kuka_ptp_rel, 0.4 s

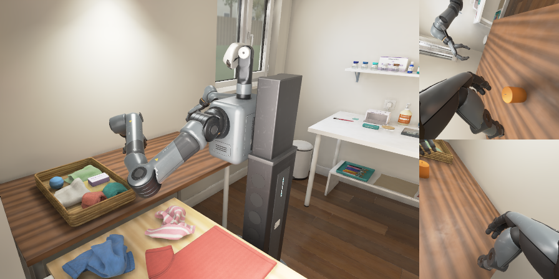R joints 35 76 -33 133 65 -69 38, 513 -184 887, -6 -3 -100, 90 42 -7, 50, tips 17 14 124, 27 80 125, 6 80 125, -16 80 121. L joints 0 61 6 129 88 -69 -70, 505 260 865, 54 -2 -84, 4 100 0, 79, tips 17 1 123, 28 -94 124, 6 -95 124, -17 -95 121. Torso joints 530. Base. Camera -560 910 1378, 61 -70 -36, -75 -66 2

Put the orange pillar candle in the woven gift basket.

R: PTP_REL {A1 -0.06, A2 0.06, A3 0.05, A4 0.06, A5 0.01, A6 0.03, A7 0.02}
R: GRIP(50.1)
L: PTP_REL {A1 -0.47, A2 -0.87, A3 -4.09, A4 2.22, A5 -4.40, A6 2.65, A7 2.20}
L: GRIP(79.0)
